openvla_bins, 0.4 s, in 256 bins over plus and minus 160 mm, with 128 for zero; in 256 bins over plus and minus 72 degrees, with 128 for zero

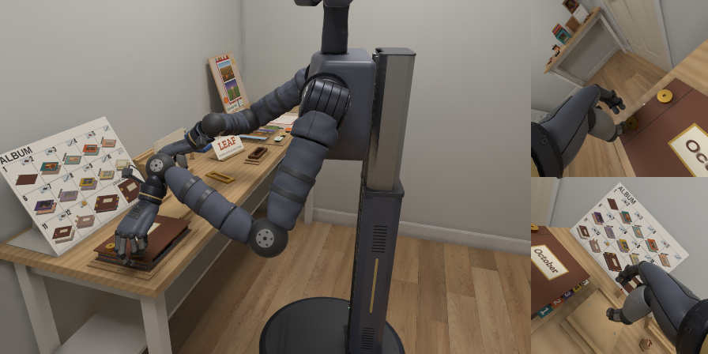R -299 5 1276, -23 89 39, -97 -21 -10, 56, tips 15 11 124, 24 82 125, 6 82 125, -10 40 66, -21 39 60. L -319 191 1019, 0 92 40, 49 -35 80, 22, tips 13 -31 123, 24 -69 125, 6 -68 126, -10 -40 66, -21 -39 59. Base. Camera 1436, -1 -92 -40

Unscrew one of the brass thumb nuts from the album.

128 128 128 128 128 128 149 128 128 128 128 128 128 128 128 128 128 128 128 128 128 128 126 121 141 128 128 128 77 130 131 129 128 128 128 128 128 128 128 128 128 128 128 128 128 128 128
